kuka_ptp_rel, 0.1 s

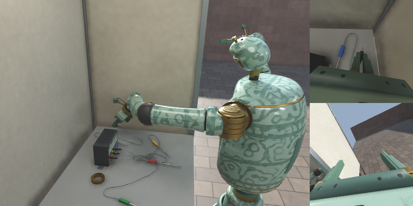R joints 20 68 53 112 -98 87 -24, 395 -444 488, 86 51 -7, 49 -85 -16, 110. L joints 94 21 -102 67 -146 72 54, 707 176 70, 60 15 -78, 23 -97 -1, 9. Torso joints 326. Base. Camera -154 1031 735, 52 -75 -41, -81 -58 3

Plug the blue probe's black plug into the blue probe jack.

R: PTP_REL {A1 -0.01, A2 -0.01, A3 0.01, A4 -0.04, A5 0.00, A6 0.02, A7 -0.05}
L: PTP_REL {A1 1.02, A2 2.48, A3 -1.28, A4 7.28, A5 -2.74, A6 3.76, A7 3.88}
L: GRIP(0.0)
